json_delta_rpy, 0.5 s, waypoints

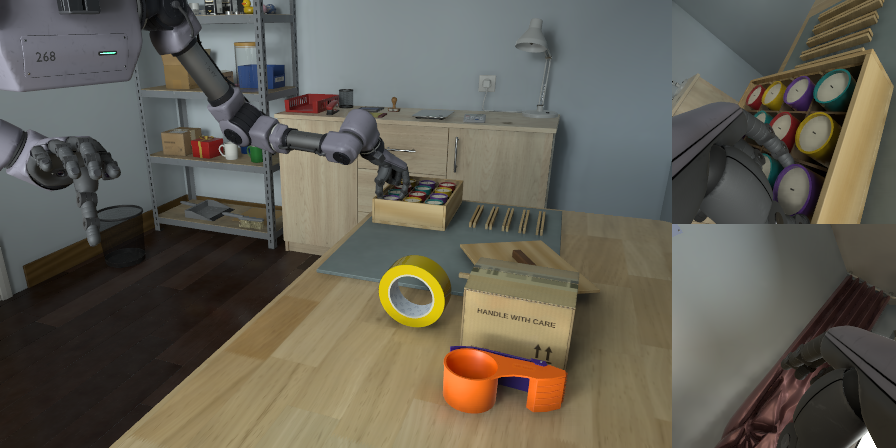R 475 -244 295, 80 -29 -53, 53 -7 84, 96, tips 15 -12 123, 26 105 124, 5 106 125, -16 106 122, -40 102 103. L 413 601 74, -13 10 -99, -42 -91 -4, 28, tips 14 -17 124, 23 -75 126, 5 -45 63, -12 -43 56, -28 -40 51. Base. Camera 1071 -591 496, -54 77 -35, 82 57 -2

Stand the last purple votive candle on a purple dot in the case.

{"right": {"position": {"x": -0.1, "y": -0.4, "z": 0.1}}, "left": {"position": {"x": -0.8, "y": -0.2, "z": 18.6}, "rotation": {"roll": -0.6, "pitch": -0.9, "yaw": 0.0}, "grip": 0.35, "thumb": {"thumb_x": 1.1, "thumb_y": 5.2, "thumb_z": -0.1}, "index": {"index_x": 0.0, "index_y": -1.6, "index_z": 0.0}, "middle": {"middle_x": 0.0, "middle_y": 0.0, "middle_z": -0.1}, "ring": {"ring_x": 0.1, "ring_y": -0.2, "ring_z": 0.3}, "little": {"little_x": 0.2, "little_y": -0.2, "little_z": 0.6}}}
